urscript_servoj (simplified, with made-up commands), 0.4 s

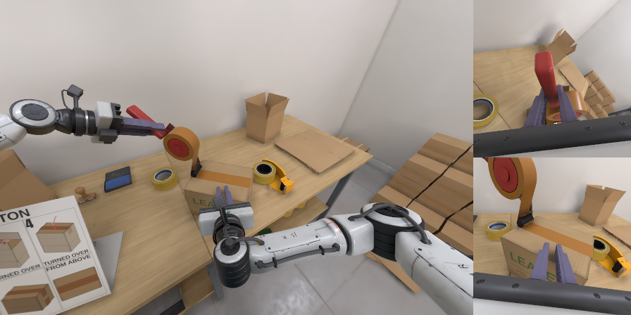R joints 63 9 -100 112 -8 -91 -86, 495 75 170, 90 21 -37, 23 -97 0, 14. L joints 77 73 -73 93 120 -39 15, 615 300 324, 66 -60 -45, -13 -69 72, 22. Torso joints 369. Base. Camera 154 6 589, 78 5 -63, 7 -100 0
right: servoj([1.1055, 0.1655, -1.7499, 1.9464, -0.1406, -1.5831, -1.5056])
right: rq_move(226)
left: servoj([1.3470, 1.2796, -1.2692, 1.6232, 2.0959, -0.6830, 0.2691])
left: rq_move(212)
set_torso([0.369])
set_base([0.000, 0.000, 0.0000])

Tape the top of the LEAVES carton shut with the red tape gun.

right: servoj([1.1020, 0.1665, -1.7501, 1.9385, -0.1243, -1.5750, -1.5076])
left: servoj([1.2818, 1.2767, -1.2312, 1.4794, 2.2697, -0.7451, 0.0788])
left: rq_move(255)
set_base([0.000, 0.000, -0.0001])
